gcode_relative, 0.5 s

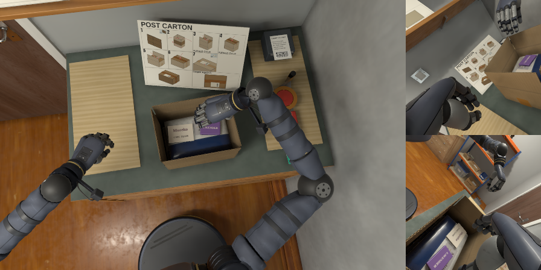R 483 -395 1103, 13 5 -99, 14 99 7, 80, tips 15 -1 125, 21 95 125, 4 94 125, -13 95 122, -28 95 107. L 556 -44 1091, 18 -22 -96, -60 74 -28, 5, tips 15 -37 125, 21 -57 126, 4 -57 125, -12 -58 122, -28 -59 109. Base. Camera 263 -237 2034, 20 -11 -97, -45 -89 0

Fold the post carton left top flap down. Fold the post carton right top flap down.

T1 G91 G1 X27.4 Y-52.0 Z-53.7 A-3.0 B3.0 C-11.8 S95.6
T1 M100 (thumb) 0.0 -6.4 -1.5
T1 M100 (index) 0.0 8.4 -1.5
T1 M100 (middle) 0.0 7.3 0.0
T1 M100 (ring) 0.0 7.8 0.0
T1 M100 (little) 0.1 5.8 -2.5
T2 G91 G1 X-27.9 Y-66.8 Z-47.7 A-5.0 B-3.8 C-21.7 S5.3
